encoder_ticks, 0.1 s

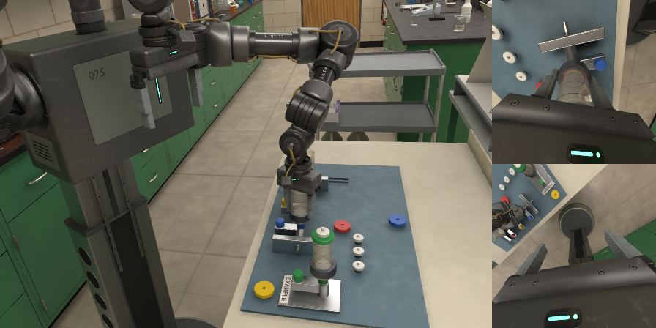R joints 135 8 -86 124 -69 42 -144, 315 -33 493, 0 0 -100, 0 -100 0, 110. L joints 87 42 -120 125 -64 -21 -101, 377 282 110, 1 0 -100, -100 0 -1, 58. Torso joints 846. Camera 873 -485 738, -58 67 -46, 78 62 -9
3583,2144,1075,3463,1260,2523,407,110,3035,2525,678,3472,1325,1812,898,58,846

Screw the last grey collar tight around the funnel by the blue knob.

3583,2144,1075,3464,1260,2523,408,110,3034,2524,678,3473,1325,1812,888,69,846
